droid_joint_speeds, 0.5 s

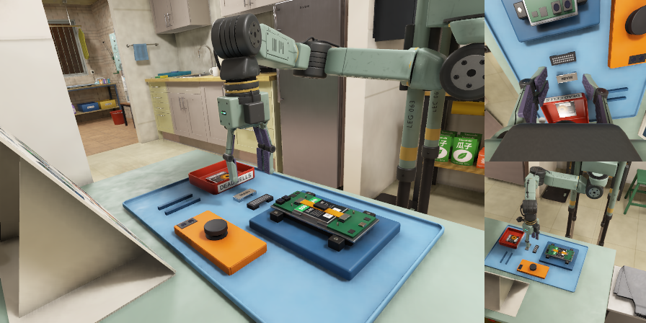R joints 86 96 -80 101 98 -99 -57, 636 -283 76, 0 1 -100, 96 -28 -1, 62. Torso joints 600. Base. Camera 1028 107 290, -65 -68 -34, -70 71 -9

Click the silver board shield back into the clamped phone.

[0.04, -0.10, -0.09, -0.04, -0.12, 0.06, -0.46, 0.48, -0.001, 0.000, 0.000, 0.000]
